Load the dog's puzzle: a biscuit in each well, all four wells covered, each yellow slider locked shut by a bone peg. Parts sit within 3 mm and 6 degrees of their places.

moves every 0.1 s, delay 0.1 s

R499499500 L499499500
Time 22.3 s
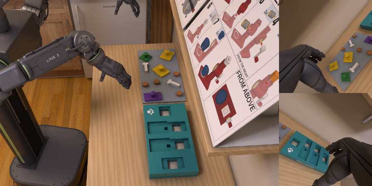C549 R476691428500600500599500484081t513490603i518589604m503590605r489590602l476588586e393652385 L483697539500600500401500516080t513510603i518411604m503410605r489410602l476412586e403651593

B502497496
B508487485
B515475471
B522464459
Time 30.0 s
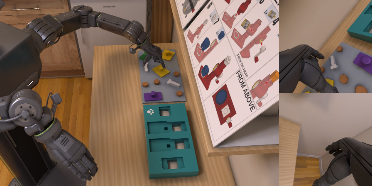C549 R459671339500600500587500451081t513490603i518589604m503590605r489590602l476588586e366632327 L515740498500600500402500518060t513511603i513412604m505464562r492467556l482467550e431705545

hold
L500504500500502500500t500498501i500502501
L501509501500505500500t500493501i500507501
L503515502500508500500t500489501i500512501
L503520502500510500500t500488501i500512500
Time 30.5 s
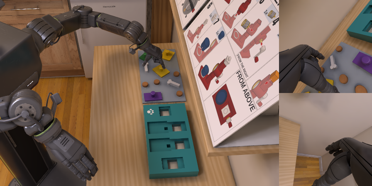C549 R459671339500600500587500451081t513490603i518589604m503590605r489590602l476588586e366632327 L516741498500600500402500520057t513509604i513415605m505464562r492467556l482467550e430705545

L504524503500511500500i500511500
L505526503500512500500t500495499i500509500
L505527504500513500500t500496498i500505500
L505526503500513500500t500492499i500504500
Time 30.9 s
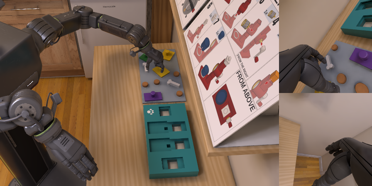C549 R459671339500600500587500451081t513490603i518589604m503590605r489590602l476588586e366632327 L517748499500600500405500531037t513496605i513430606m505464562r492467556l482467550e431705545

L504524503500511500500t500497500i500505499
L503521503500510499500t500486499i501517497m500500498r500500498l500500499
L502517502500508499500t500497500i499500500m501500500r500499500l500501500
L501514501500507499500t500490499i500505500m500500499r500499499
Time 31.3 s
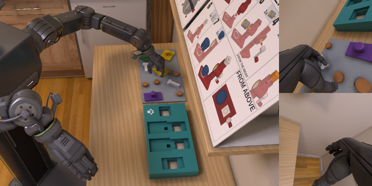C549 R459671339500600500587500451081t513490603i518589604m503590605r489590602l476588586e366632327 L519757500499600500410499543026t513490604i513438605m505464562r492467555l482467550e432705544

L501509501t500503500i499491501m500500501r500500501
hold
L499501500500501500500
hold
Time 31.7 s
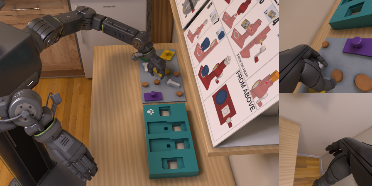C549 R459671339500600500587500451081t513490603i518589604m503590605r489590602l476588586e366632327 L520761501500600500413500549025t513487604i513435605m505464562r492467556l482468550e433706543

hold
hold
L498507499
L498515499e504503497
L499521499
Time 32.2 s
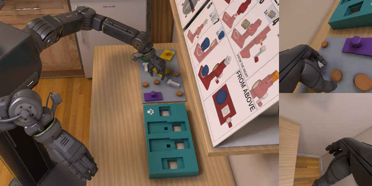C549 R459671339500600500587500451081t513490603i518589604m503590605r489590602l476588586e366632327 L520762500500600500413500549027t513488604i512434605m505464562r492467556l482468550e433706543

L499521500
L498515500
hold
hold
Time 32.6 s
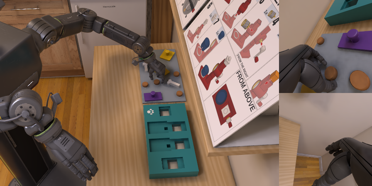C549 R459671339500600500587500451081t513490603i518589604m503590605r489590602l476588586e366632327 L520768500500600500413500549027t513488604i512434605m505464562r492467556l482468550e434708542

Lt500497500i500503500
Lt500494500i500505500
hold
Lt500496500i500504500
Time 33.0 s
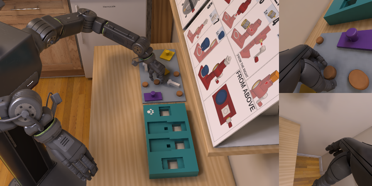C549 R459671339500600500587500451081t513490603i518589604m503590605r489590602l476588586e366632327 L520768500500600500413500549022t513485604i512437605m505464562r492467556l482468550e434708542

Lt500496500i500504500
Lt500499500i500502500
Lt500496500i501504500m500500499r500500499l501499499
Lt500499500i500501500m500499500r500499500l501499500
Lt500498500i500502500
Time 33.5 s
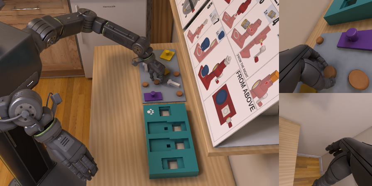C549 R459671339500600500587500451081t513490603i518589604m503590605r489590602l476588586e366632327 L520768500500600500413500549015t513480604i513441605m505464562r492467555l482467549e434708542

Lt500495499i500505499m500500498r500499498l500500499
Li500506499m500500497l500500498
Lt500495499
Lt500495499m500500497r500500498l500500498
Li501505499r500500498l500500498
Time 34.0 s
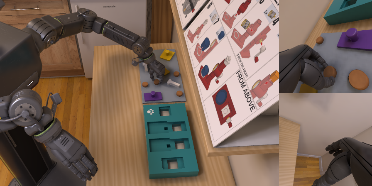C549 R459671339500600500587500451081t513490603i518589604m503590605r489590602l476588586e366632327 L520768500500600500413500549013t513479604i513443605m505463559r492466553l482467548e434708542

Lm500500497r500500498
Lr500500498l500499498
hold
L499497498
L500489492
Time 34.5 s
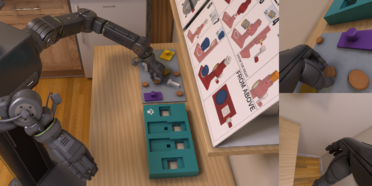C549 R459671339500600500587500451081t513490603i518589604m503590605r489590602l476588586e366632327 L520768500500600500413500549013t513479604i513443605m505463556r492466551l482466545e434708542

L500479483
L502472466
L503469451500499500500
L504470439
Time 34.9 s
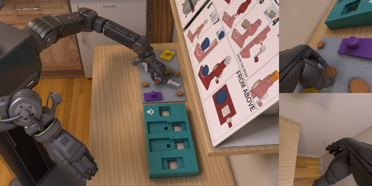C549 R459671339500600500587500451081t513490603i518589604m503590605r489590602l476588586e366632327 L520764496500600500413500549013t513479604i513443605m505463556r492466550l482466545e435707542

L505471433
L505474430500498500500
L505475429
L505476427
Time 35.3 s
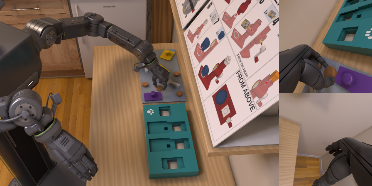C549 R459671339500600500587500451081t513490603i518589604m503590605r489590602l476588586e366632327 L522755473499600501412499547013t513479604i513443605m505463556r492466550l482466545e446713531

L505477427499499499500
L505479426e534513447
L505480426499499499500e537499449
L505482426e538489450
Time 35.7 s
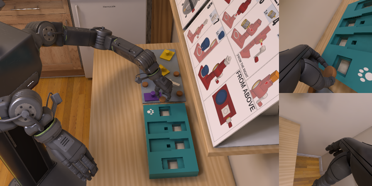C549 R459671339500600500587500451081t513490603i518589604m503590605r489590602l476588586e366632327 L524749453499600500411499546013t513479604i513443605m505463556r492466550l482466545e454718519

L505484426500499499500e537483449
L506487427500499499500e534480446
L506489427e530480442
L506493426499498499500e524482438
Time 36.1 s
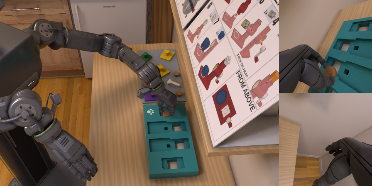C549 R459671338500600500587500451081t513490603i518589604m503590605r489590602l476588586e365632327 L526744430499600500411499545013t513479604i513443605m505463556r492466550l482466545e466714503

L505496426
L505502426
L505509428500499499500
L504522434500499500500
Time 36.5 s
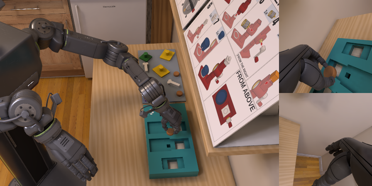C549 R459671338500600500587500451081t513490603i518589604m503590605r489590602l476588586e365632327 L529743404499600500410499543013t513479604i513443605m505463556r492466550l482466545e472710477

L503532443
L501536460499499499500
L499535476499499499500
L499526490
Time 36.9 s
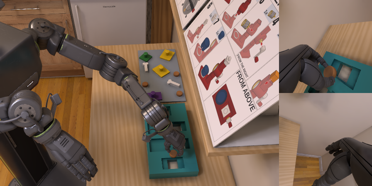C549 R459671338500600500587500451081t513490603i518589604m503590605r489590602l476588586e365632327 L531751387499600501410499543013t513479604i513443605m505463556r492466550l482466545e470710462

Lt501495499r500499499
hold
hold
hold
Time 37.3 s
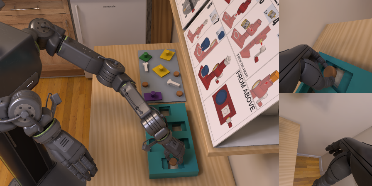C549 R459671338500600500587500451081t513490603i518589604m503590605r489590602l476588586e365632327 L531757384500600500409500542013t513479604i513443605m505463556r492465550l482466545e468712459

hold
hold
hold
L499499502
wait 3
L500504502
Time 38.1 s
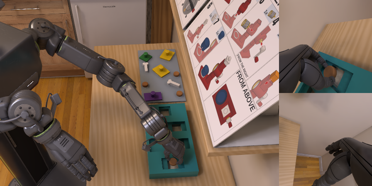C549 R459671338500600500587500451081t513490603i518589604m503590605r489590602l476588586e365632327 L531757385500600500409500542013t513479604i513443605m505463556r492465550l482466545e468712459

L500508502500499500500
L500511502
L499511502
L499508502
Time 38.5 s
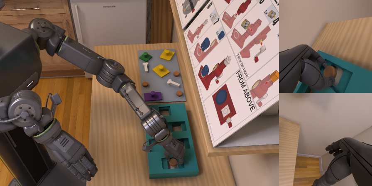C549 R459671338500600500587500451081t513490603i518589604m503590605r489590602l476588586e365632327 L531759385500600500409500541013t513479604i513443605m505463556r492465550l482466545e468712458

L499504501t501496499i500504499
Lt500499500i500501500
Lt500501500i500499500
Lt500501500i500499500
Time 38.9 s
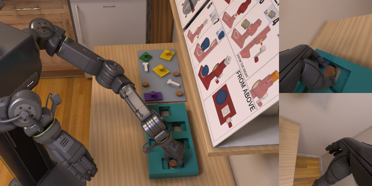C549 R459671338500600500587500451081t513490603i518589604m503590605r489590602l476588586e365632327 L531762385500600500409500541013t513479604i513442605m505463556r492465550l482466545e467713458

Lt500502500i500498500
Lt500502500i500498500
hold
Lt500502500m500500503r500501502l500501502
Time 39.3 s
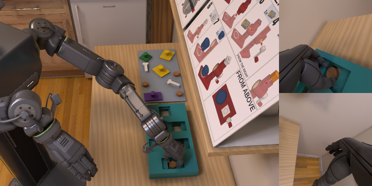C549 R459671338500600500587500451081t513490603i518589604m503590605r489590602l476588586e365632327 L531762385500600500409500541017t513481604i513440605m505463556r492465550l482466545e467713458

Li500499500m500500505r500502503
Li500499500m500500505l500501503
Li500499500m500500504r500501503l501501502
Ll501501502
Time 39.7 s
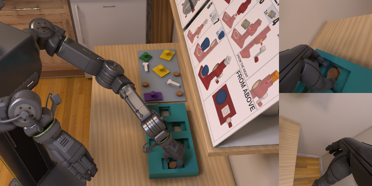C549 R459671338500600500587500451081t513490603i518589604m503590605r489590602l476588586e365632327 L531762385500600500409500541019t513482604i513439605m505463560r492466552l482467547e467713458

Lt500501500l500500501
Lr500500501l500500501
Lr500500501l500500501
L499497501l500500501
L499485502r500499501
L500473506t500503500i500497500
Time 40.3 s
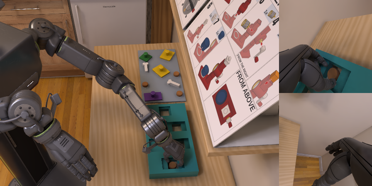C549 R459671338500600500587500451081t513490603i518589604m503590605r489590602l476588586e365632327 L531761385500600500409500541020t513483604i513438605m505463562r492467555l482468550e467713458

L503471524t500505500i500495500
L506476544500499500500
L509485562
L510492570500498501500
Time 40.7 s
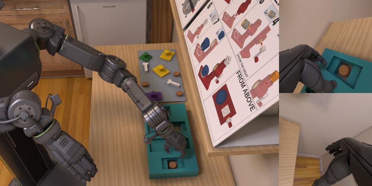C549 R459671338500600500587500451081t513490603i518589604m503590605r489590602l476588586e365632327 L533753395500600500409500540027t513488604i513433605m505463562r492466555l482468550e470712469

L511496574
L511499575500498501500
L511501574500498500500
L511502574500498500500
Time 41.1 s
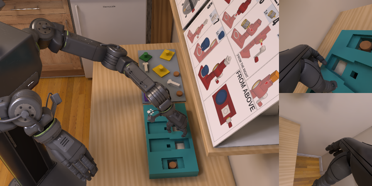C549 R459671338500600500587500451081t513490603i518589604m503590605r489590602l476588586e365632327 L536752415500600500408500539027t513488604i513433605m505463562r492466555l482468550e470713484

L511503574500498500500e492492552
L511504574501498500500e490489550
L512505574500498500500
L511506574500498500500
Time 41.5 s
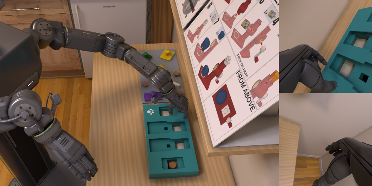C549 R459671339500600500587500451081t513490603i518589604m503590605r489590602l476588586e365632327 L540754442500600500407500537027t513488604i513433605m505463562r492466555l482468550e466711505

L511506573500498500500
L511507573
L511508571501498500500
L510510568
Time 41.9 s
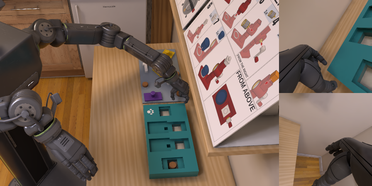C549 R459671339500600500587500451081t513490603i518589604m503590605r489590602l476588586e365632327 L544756462500600500406500535027t513488604i513433605m505463562r492466555l482468550e463708515

L508511557500498500500
L506510543
L503507527
hold
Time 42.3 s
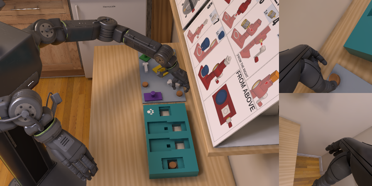C549 R459671339500600500587500451081t513490603i518589604m503590605r489590602l476588586e365632327 L547760479499600499406500534027t513488604i513433605m505463562r492466555l482468550e459706522

hold
hold
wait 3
L499499499
L498499498
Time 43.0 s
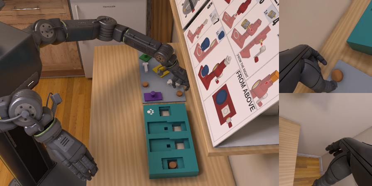C549 R459671339500600500587500451081t513490603i518589604m503590605r489590602l476588586e366632327 L547761481499600500406500533027t513488604i513433605m505463562r492466555l482468550e459705523

hold
hold
hold
hold
L499507500
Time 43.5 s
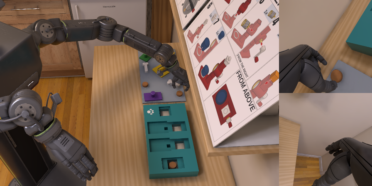C549 R459671339500600500587500451081t513490603i518589604m503590605r489590602l476588586e366632327 L547761481499600500406500533027t513488604i513433605m505463562r492466555l482468550e459705523

L499515500
L499521499
L499521499
L499515500
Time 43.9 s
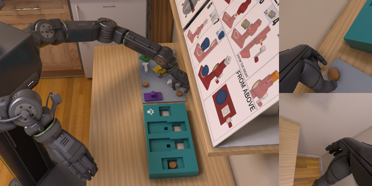C549 R459671339500600500587500451081t513490603i518589604m503590605r489590602l476588586e366632327 L547765481499600500406499533027t513488604i513433605m505463562r492466555l482468550e459707522

L498508500
L498503500
Lt500496500i500503500
Lt500494500i500505500
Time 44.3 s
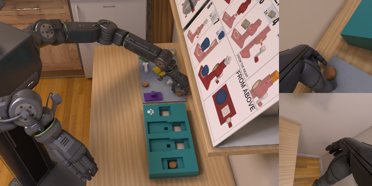C549 R459671339500600500587500451081t513490603i518589604m503590605r489590602l476588586e365632327 L547769481499600500406499533027t513488604i513433605m505463562r492466555l482468550e459709521

hold
Lt500496500i500505500
Lt500496500i500505500
hold
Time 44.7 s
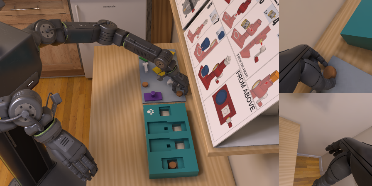C549 R459671339500600500587500451081t513490603i518589604m503590605r489590602l476588586e366632327 L547769481499600500406499533017t513482604i513440605m505463562r492466555l482468550e459709521

Lt500497499i500504499r500500499
Lt499500500i500501500r499500500
Lt500498500i500503500
Lt500495499i500505499m500500498r500500498l500499498
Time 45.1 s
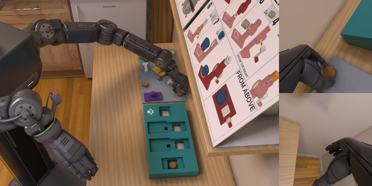C549 R459671339500600500587500451081t513490603i518589604m503590605r489590602l476588586e366632327 L547769481499600500406500533015t513481604i513442605m505463562r492466555l482468550e459709521

Lm500500497l501500498
Lt500494499i500506499l501500498
Lm500500497r500500498l501500498
Lr500500498
Lt500495499i501505499m500500497r500500498l500500498
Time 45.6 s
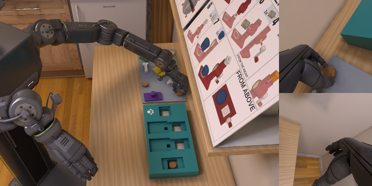C549 R459671339500600500587500451081t513490603i518589604m503590605r489590602l476588586e366632327 L547769481499600500406500533013t513479604i512443605m505463558r492466552l483467547e459709521

Lt500497499i501504499r500499498l500499499
Lt500498500i501503500m500500499r500499499
L498497499t500499500i500501500m500500501r500500501l500500501
L498487496t500498500m500500502
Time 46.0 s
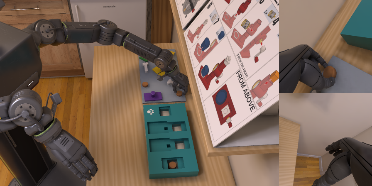C549 R459671339500600500587500451081t513490603i518589604m503590605r489590602l476588586e366632327 L547769481499600500406500533014t512480604i513443605m505463556r492465551l482466546e459709521

L498476491t500498500m500500503
L497468477501501499500t500499500r500500501l500500501
L495465462m500500502r500500501l500500501
L494467449500502500500r500500502l500500502e513497483
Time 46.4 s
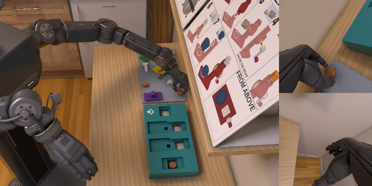C549 R459671339500600500587500451081t513490603i518589604m503590605r489590602l476588586e366632327 L547762477500600500406500534015t512480604i512442606m506463559r492466552l482467547e460707520

L493471440500502500500i500501500m500500501
L493475436500502500500m500500501
L492479434500502500500
L492483433500502500500m500500501
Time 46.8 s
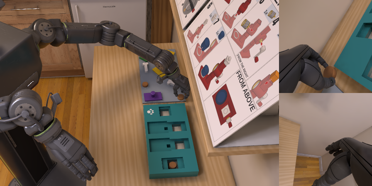C549 R459671339500600500587500451081t513490603i518589604m503590605r489590602l476588586e366632327 L545754461500600500406500535015t512480604i512442606m506464560r492466554l482467549e463707515

L492486432500502500500
L492490432500503500500
L492493432
L492497431499502499500
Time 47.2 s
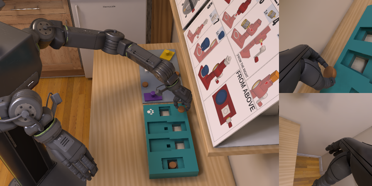C549 R459671339500600500587500451081t513490603i518589604m503590605r489590602l476588586e365632327 L543750440499600500407499537015t512480604i512442606m506464561r492466554l482467549e468709502

L492501432499502499500r500500501
L492508435500502499500
L493515441500502499500e503502448
L494520456500502499500
